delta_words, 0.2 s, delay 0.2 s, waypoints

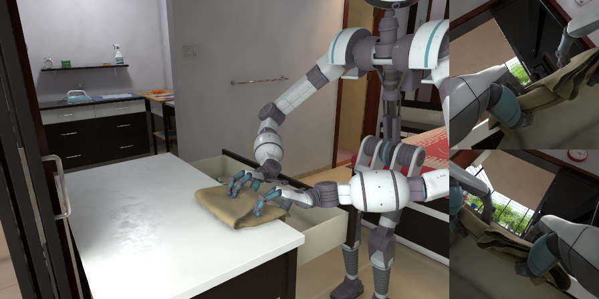R 31 543 1084, -55 57 -61, -39 -82 -42, 46, tips 23 28 154, 30 94 155, 6 96 153. L 114 545 943, -74 61 -30, 55 79 25, 46, tips 23 -29 153, 30 -95 155, 6 -96 153. Base. Camera 1394, -1 30 95, 100 3 0

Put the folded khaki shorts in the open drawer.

R right 9 up 10 away 8 tipaway 1 tipright 1 close 2t499494500i500501500m500500501 L right 13 up 11 away 7 tipright 1 open 14t497514501i500495500m500497501 B500500500
